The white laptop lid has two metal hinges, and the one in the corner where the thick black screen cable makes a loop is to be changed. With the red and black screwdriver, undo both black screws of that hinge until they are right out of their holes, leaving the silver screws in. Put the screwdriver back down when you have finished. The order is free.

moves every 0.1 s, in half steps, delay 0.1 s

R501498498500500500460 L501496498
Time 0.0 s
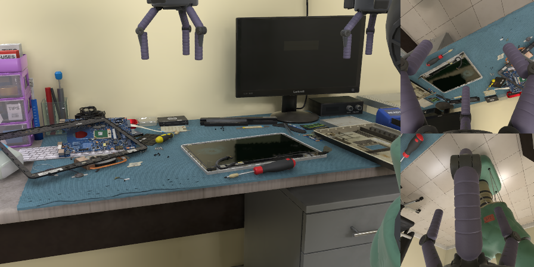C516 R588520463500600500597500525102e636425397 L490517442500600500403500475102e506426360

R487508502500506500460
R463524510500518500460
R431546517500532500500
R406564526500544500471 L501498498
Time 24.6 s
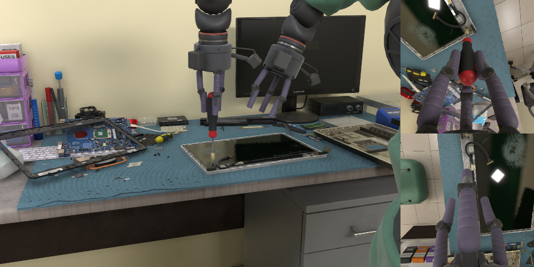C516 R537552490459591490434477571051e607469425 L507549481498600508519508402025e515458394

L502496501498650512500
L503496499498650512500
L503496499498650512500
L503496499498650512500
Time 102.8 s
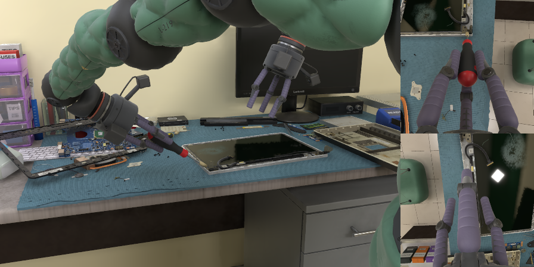C516 R537552490459591490434477571051e607469425 L479565470575557532557467425025e484502385

L509494500
hold
L504492497
L500486496
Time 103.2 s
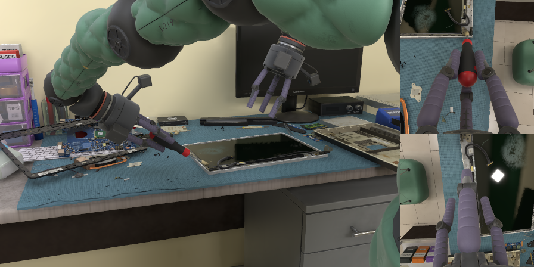C516 R537552490459591490434477571051e607469425 L480565471576557532557467425025e485501385

L492478493
L487474491
L483478489
L485486490
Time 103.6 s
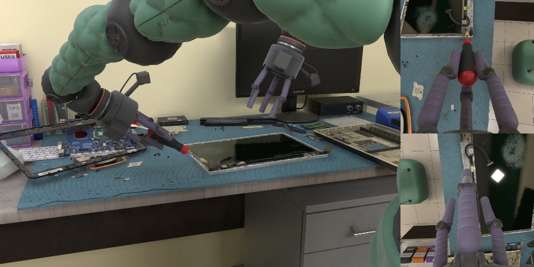C516 R537552490459591490434477571051e607469425 L478563470575557532557467425025e484500385

L490492493
hold
hold
hold
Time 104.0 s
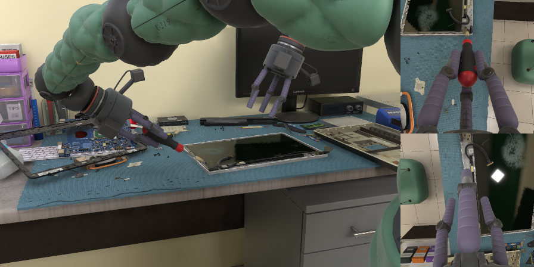C516 R537552490459591490434477571051e607469425 L476562469576557532557467425025e483500384

hold
L510506499
L518516501
L521518500
L518512501
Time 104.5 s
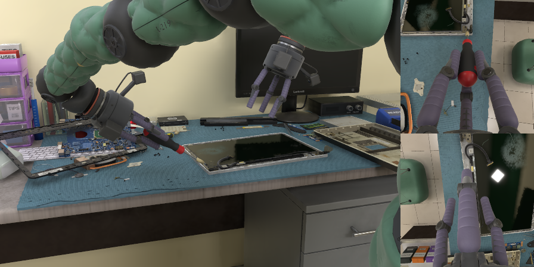C516 R537552490459591490434477571051e607469425 L477564470576557532557467425025e483501384

L513504500
L512500499
L512498499e508512502
L512494499
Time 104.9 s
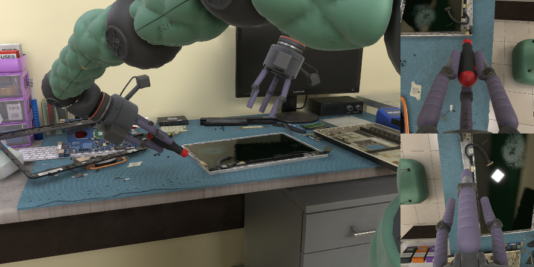C516 R537552490459591490434477571051e607469425 L479565470576557532557467425025e484501385

L507488499
L504482497
hold
hold
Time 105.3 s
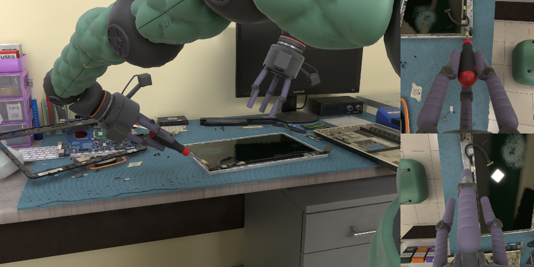C516 R537552490459591490434477571051e607469425 L479564470575557532557467425025e485501384

hold
hold
L510486499520516518500
L516476500540536535500
L525464500561560556500
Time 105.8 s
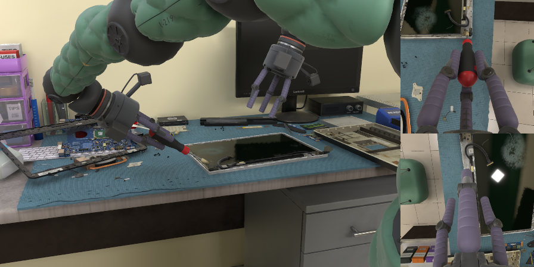C516 R537552490459591490434477571051e607469425 L480564470575558532557469424025e485500384

L533460502574578570500
L537458504577592576500
L539458508576602578500e553438499
L543460509571610579500
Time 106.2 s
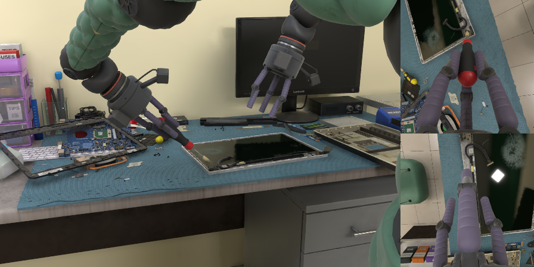C516 R537552490459591490434477571051e607469425 L484558471565570530526516405025e490487383

L543464512565614578500
L546466516557618576500
L547468519551622573500
L549470519543628571500
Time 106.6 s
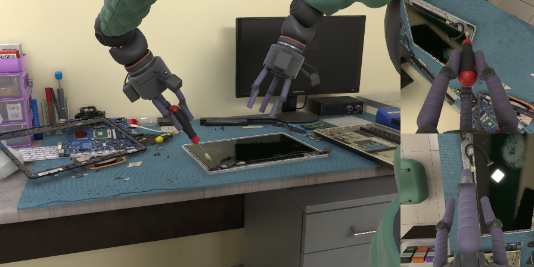C516 R537552490459591490434477571051e607469425 L490553473547585524455546423025e499477382

L549474522535632569500
L551478523528634565500e562486529
L551482523520636563500
L551484523513640559500
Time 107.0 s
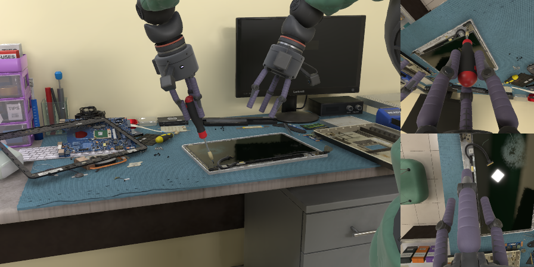C516 R537552490459591490434477571051e607469425 L498550477526595517405529486025e508471385

L549488522506638556500
L542492518500622546500
L535496515497600535500
L522496510498564521500
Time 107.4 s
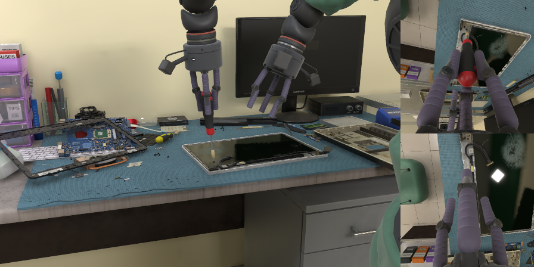C516 R537552490459591490434477571051e607469425 L505548481505599510418499557025e518469390

L512496504499534511500
hold
hold
hold
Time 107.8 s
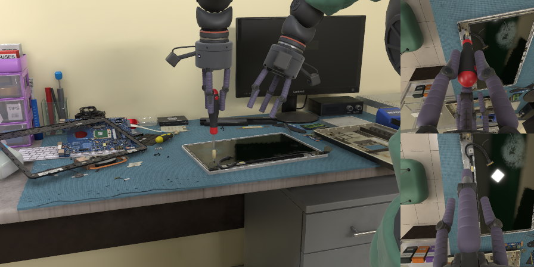C516 R537552490459591490434477571051e607469425 L508548482498600508437493578025e521469392

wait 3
L499498497
hold
hold
L499496497
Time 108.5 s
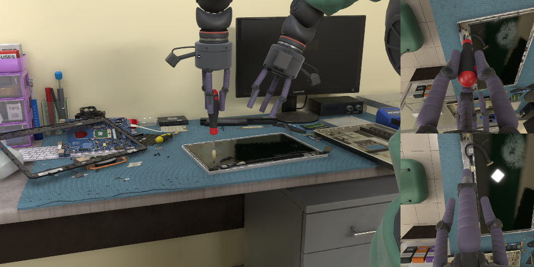C516 R537552490459591490434477571051e607469425 L508548482499600508438493578025e521469392

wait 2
L503500495500498500500
L505504491500494500500
hold
L501504494
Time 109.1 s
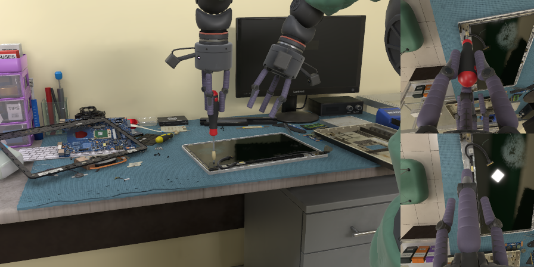C516 R537552490459591490434477571051e607469425 L508549482499600508436493577025e520469391

hold
hold
hold
hold
L505496498
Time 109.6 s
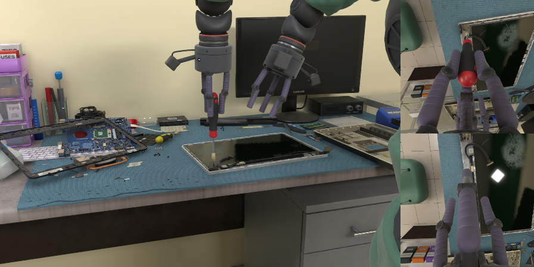C516 R537552490459591490434477571051e607469425 L507550481498600508436493576025e520469391

hold
L505500498
L504502497
hold
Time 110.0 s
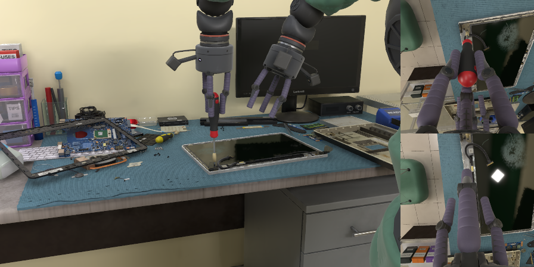C516 R537552490459591490434477571051e607469425 L508550481498600508436493576025e520469391

hold
hold
L501504498
L501510498500506500500
L503510499498542504500e502518508
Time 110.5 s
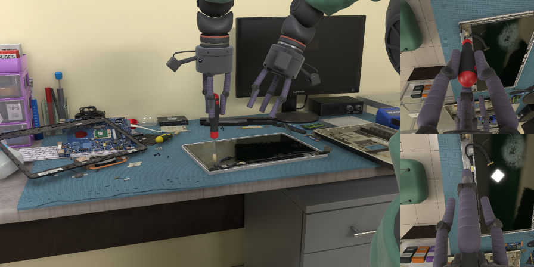C516 R537552490459591490434477571051e607469425 L508550481498600508436493576025e521470391

L504512500499584506500e501516510
L506512501499616511500e503514511
L506512501499632511500
L507512499499638511500
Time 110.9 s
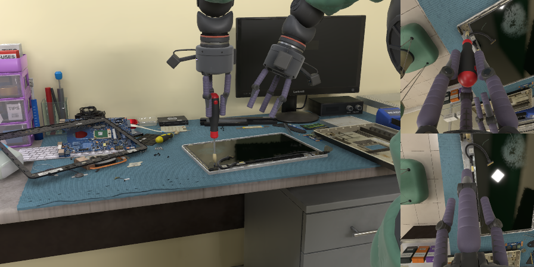C516 R537552490459591490434477571051e607469425 L508550482498600508474492596025e521470392

L507512499499640511500
L508512498499640511500
L508512498497640510500
L508512498497636510500
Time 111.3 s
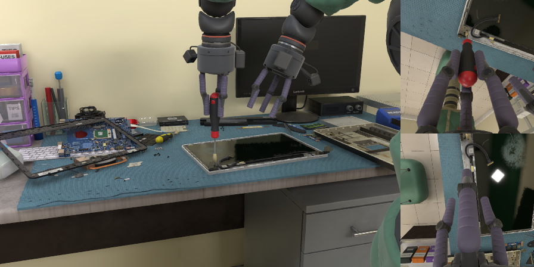C516 R537552490459591490434477571051e607469425 L509550482498600508547494588025e520469393

L506512497498626508500
L507512495499592506500
L505512496499546502500e501514503
L504512497500476496500
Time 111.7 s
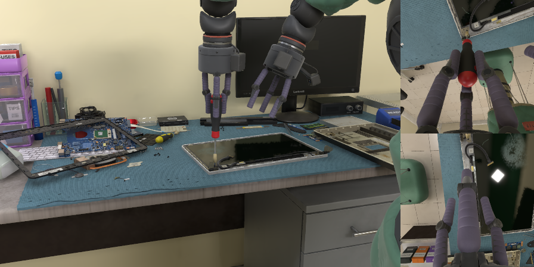C516 R537552490459591490434477571051e607469425 L509550482497600508590499544025e520467393

L501512498500414491500
L499512497502370488500
L500512496502350488500
L500512496505344487500e503524499
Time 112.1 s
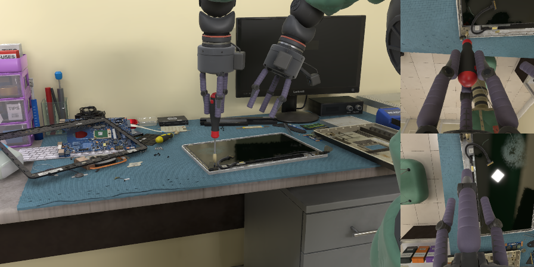C516 R537552490459591490434477571051e607469425 L509550482498600507563496578025e520468393

L499512493505342487500
L499512493503340486500
L499512493503340486500
L499512493502338488500
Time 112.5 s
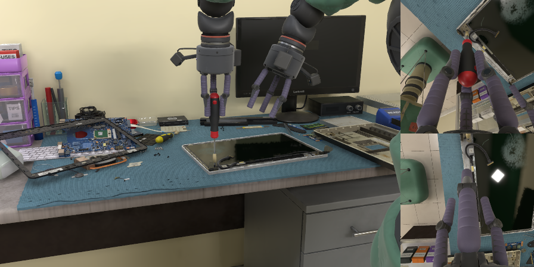C516 R537552490459591490434477571051e607469425 L508550482498600508481492598025e520470392

L502512492502338488500e506524497
L502512492502338488500e506526501
L503512490502340488500e507526499
L505512491502340488500e507524499
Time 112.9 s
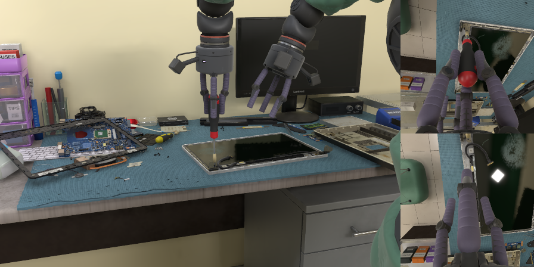C516 R537552490459591490434477571051e607469425 L508550481498600508412495547025e521471391

L505512491502340488500e507524499
L507512492500340487500
L507512492500340487500
L508512493500344487500
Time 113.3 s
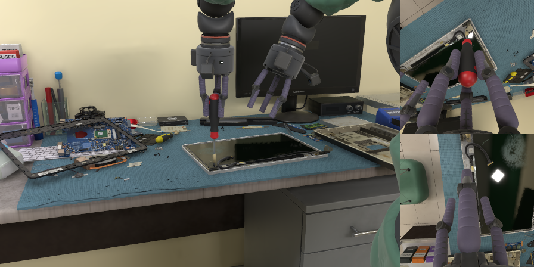C516 R537552490459591490434477571051e607469425 L508551481498600509407502463025e522473390

L508512493500348487500
L507512495500352487500e502514508
L507512495500354487500e502514508
L508512498500354487500
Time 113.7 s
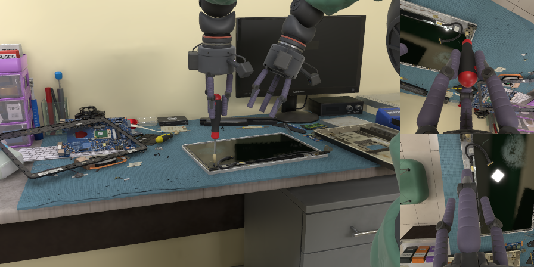C516 R537552490459591490434477571051e607469425 L509551481498600509466508406025e523474390

L508512498500354487500
L508512498500352487500e501510512
L508512498500348487500
L507506499500348487500e497500514
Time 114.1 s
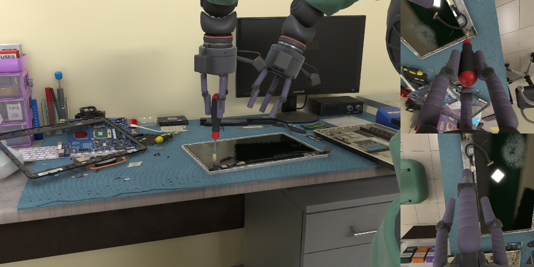C516 R537552490459591490434477571051e607469425 L509551481497600509544509411025e523475390

L505496498501352485500
L497488496501380482500
L482480490503430477500
L462480486508478468500
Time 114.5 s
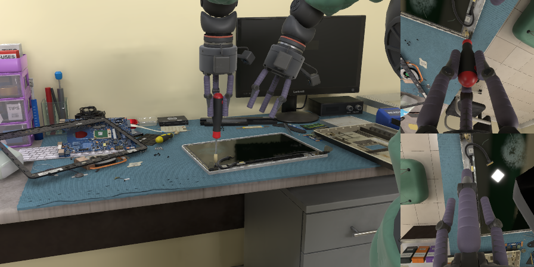C516 R537552490459591490434477571051e607469425 L510550481499600508594504465025e523473390

L441486479518512458500
L428500473525528450500
L420510471530534445500
L420522471533534443500
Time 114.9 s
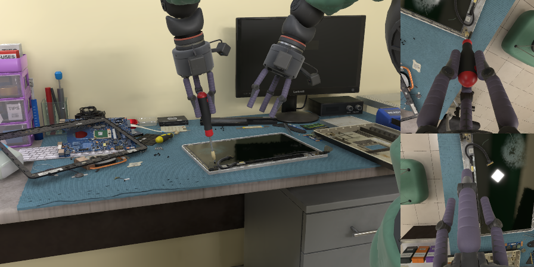C516 R537552490459591490434477571051e607469425 L501549478522596516591485461025e514472386

L423532470537532445500
L428540473538530446500e408590498
L435544476541528449500e413602505
L443548478539526453500e421612512
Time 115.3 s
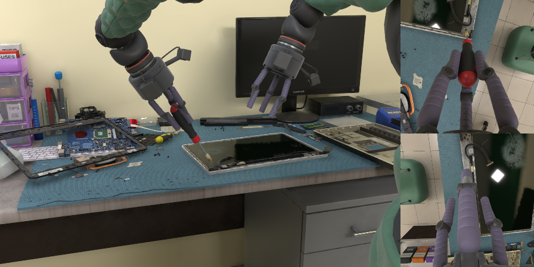C516 R537552490459591491434477571051e607469425 L488555474554580526575468442025e498481384

L455548482538522459500e434614512
L465542485531518467500e450606512
L481526490522512480500e473578508
Le486546509
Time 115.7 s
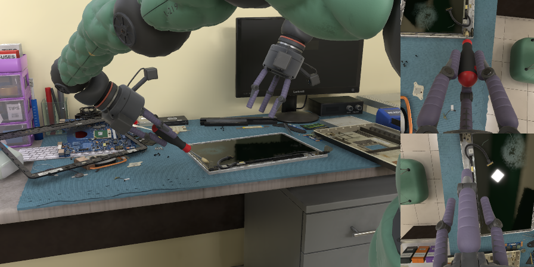C516 R537552490459591490434477571051e607469425 L480563472573560532559466427025e487497385

hold
hold
hold
hold
L504502500
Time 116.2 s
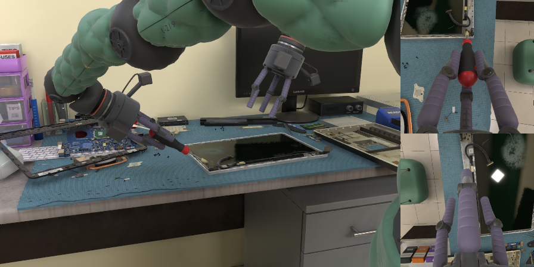C516 R537552490459591490434477571051e607469425 L480564471575557532557467425025e485502385

L505506503
L508508502
L508504502
L507500499
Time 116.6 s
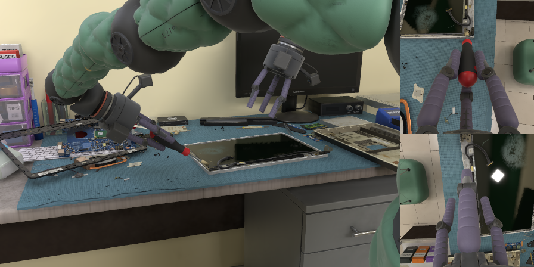C516 R537552490459591490434477571051e607469425 L480565472575557532557467425025e485503386

hold
hold
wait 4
L505494496
hold
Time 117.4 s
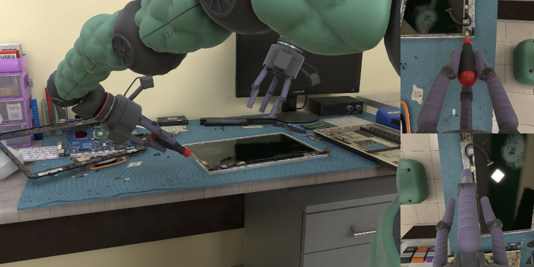C516 R537552490459591490434477571051e607469425 L480566472575557532557467425025e486504386

hold
hold
L505494498
L507494499
L509494500
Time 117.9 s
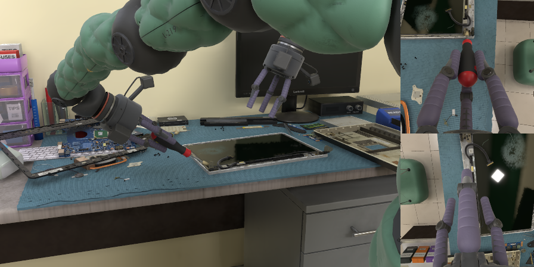C516 R537552490459591490434477571051e607469425 L480566472575557532557467425025e486503386

L509492500
hold
L509492500501498498500
L507494499
